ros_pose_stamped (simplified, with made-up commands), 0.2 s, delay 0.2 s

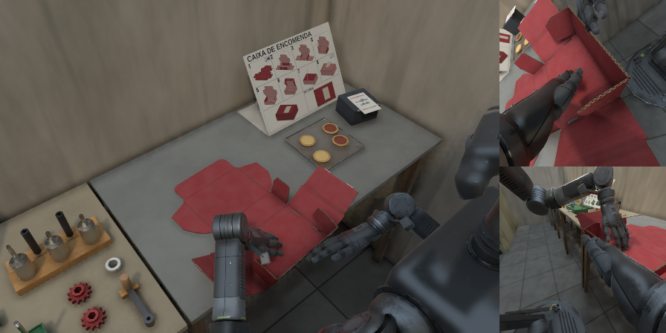R 227 -51 882, -37 53 -76, 66 73 18, 30, tips 56 104 74, 27 143 97, 4 153 102, -17 143 99, -39 122 86. L 416 117 852, 0 21 -98, -10 97 21, 30, tips 55 -104 74, 27 -143 96, 2 -155 100, -17 -145 97, -40 -123 85. Base. Camera -52 499 1838, 55 -44 -71, -62 -78 0
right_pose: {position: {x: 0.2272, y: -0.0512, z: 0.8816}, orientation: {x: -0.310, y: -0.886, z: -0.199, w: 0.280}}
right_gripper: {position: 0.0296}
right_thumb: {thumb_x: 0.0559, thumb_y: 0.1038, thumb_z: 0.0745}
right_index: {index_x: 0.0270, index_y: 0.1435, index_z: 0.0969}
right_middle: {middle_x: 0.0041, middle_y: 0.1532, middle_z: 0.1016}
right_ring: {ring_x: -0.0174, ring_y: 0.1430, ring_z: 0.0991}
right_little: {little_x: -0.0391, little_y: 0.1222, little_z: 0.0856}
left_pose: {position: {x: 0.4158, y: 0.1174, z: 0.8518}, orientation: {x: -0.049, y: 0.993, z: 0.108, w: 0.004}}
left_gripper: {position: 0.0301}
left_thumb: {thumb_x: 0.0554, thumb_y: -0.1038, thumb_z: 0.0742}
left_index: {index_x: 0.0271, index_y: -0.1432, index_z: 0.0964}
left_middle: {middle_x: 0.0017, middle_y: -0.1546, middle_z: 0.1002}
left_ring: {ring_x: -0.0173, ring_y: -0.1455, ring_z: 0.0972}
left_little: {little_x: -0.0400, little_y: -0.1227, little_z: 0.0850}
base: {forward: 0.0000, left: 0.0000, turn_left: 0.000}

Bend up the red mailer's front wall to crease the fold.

right_pose: {position: {x: 0.2332, y: -0.0518, z: 0.8960}, orientation: {x: -0.308, y: -0.883, z: -0.213, w: 0.284}}
right_gripper: {position: 0.0295}
right_index: {index_x: 0.0270, index_y: 0.1435, index_z: 0.0975}
right_middle: {middle_x: 0.0039, middle_y: 0.1538, middle_z: 0.1011}
right_ring: {ring_x: -0.0183, ring_y: 0.1465, ring_z: 0.0956}
right_little: {little_x: -0.0400, little_y: 0.1231, little_z: 0.0846}
left_pose: {position: {x: 0.4128, y: 0.1199, z: 0.8452}, orientation: {x: -0.043, y: 0.990, z: 0.132, w: -0.003}}
left_gripper: {position: 0.0152}
left_thumb: {thumb_x: 0.0555, thumb_y: -0.1037, thumb_z: 0.0742}
left_index: {index_x: 0.0267, index_y: -0.1428, index_z: 0.0970}
left_middle: {middle_x: 0.0089, middle_y: -0.1419, middle_z: 0.1133}
left_ring: {ring_x: -0.0173, ring_y: -0.1450, ring_z: 0.0980}
left_little: {little_x: -0.0402, little_y: -0.1227, little_z: 0.0850}
base: {forward: 0.0000, left: 0.0001, turn_left: 0.000}
